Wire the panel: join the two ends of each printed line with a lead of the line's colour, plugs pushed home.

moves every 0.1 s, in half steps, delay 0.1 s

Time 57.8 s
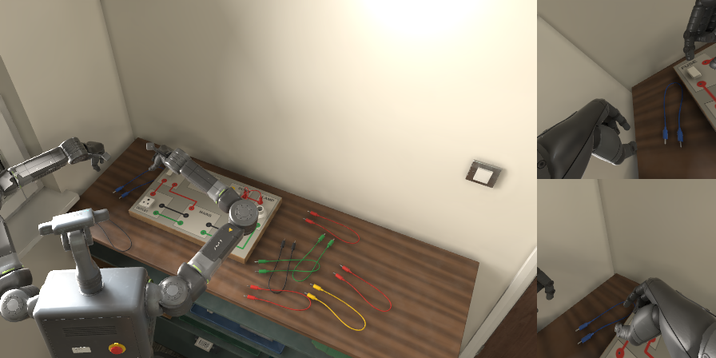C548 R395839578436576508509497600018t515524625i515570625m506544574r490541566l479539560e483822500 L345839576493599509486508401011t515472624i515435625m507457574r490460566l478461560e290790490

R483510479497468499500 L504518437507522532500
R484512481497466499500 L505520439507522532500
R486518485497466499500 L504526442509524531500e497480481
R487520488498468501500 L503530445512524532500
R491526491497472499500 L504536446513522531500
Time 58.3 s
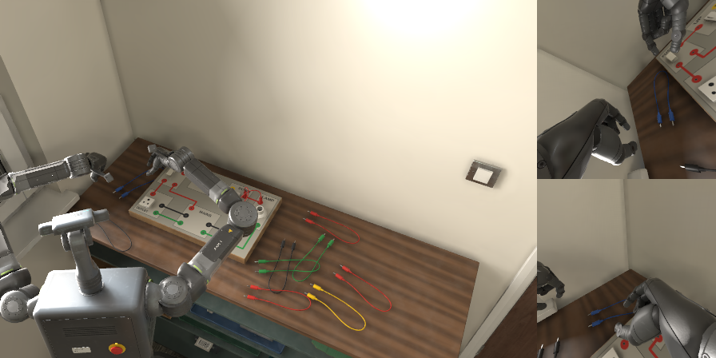C548 R392842574437577490483499599018t515524625i515570625m506544574r490541566l479539560e482827502 L346844563471594519467509406011t515472624i515435625m507457574r490460566l478461560e288785484

R492526493497476499500 L504540449513522531500
R496518496500484500500 L504544453515522530500
L502550459517522529500
L502554463518522527500
R501498497 L502556468518522527500
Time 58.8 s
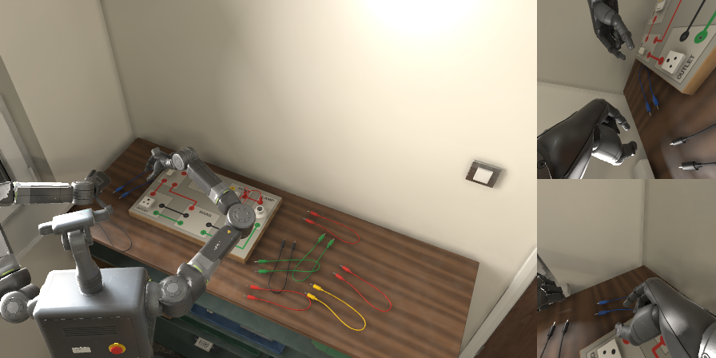C548 R390847573439577481469499595018t515524625i515570625m506544574r490541566l479539560e480830503 L346854553454580538448510415011t515472624i515435625m507457574r490460566l478461560e289785485

L501558475518522527500e504538534
L501562479520520526500e500560545
L502562486515514517500e491570545
L501558488508508507500
L499536494
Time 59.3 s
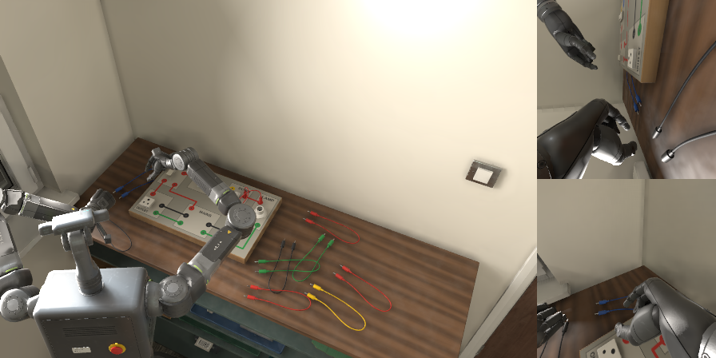C548 R391847573439577481469499595018t515524625i515570625m506544574r490541566l479539560e480830503 L346868549448565556434510426011t515472624i515435625m507457574r490460566l478461560e289797493

hold
L499500498
hold
hold
hold
hold
